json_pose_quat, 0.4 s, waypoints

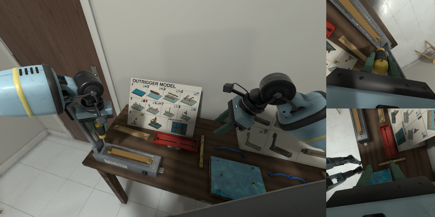R 391 -275 271, 22 41 -88, 88 -47 1, 50. L 500 174 230, 7 14 -99, -20 97 13, 33. Base. Head -10 41. Camera 108 -15 642, 74 -14 -66, -18 -98 0
{"right": {"position": [0.391, -0.275, 0.271], "rotation": [0.121, -0.831, -0.502, -0.207], "gripper": 0.050}, "left": {"position": [0.500, 0.174, 0.230], "rotation": [0.041, -0.099, 0.992, 0.068], "gripper": 0.033}, "base": [0.000, 0.000, 0.000], "head": [-0.182, 0.715]}

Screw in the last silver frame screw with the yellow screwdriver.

{"right": {"gripper": 0.060}, "left": {"position": [0.498, 0.176, 0.231], "rotation": [0.065, -0.515, 0.854, 0.043], "gripper": 0.000}, "head": [-0.183, 0.714]}
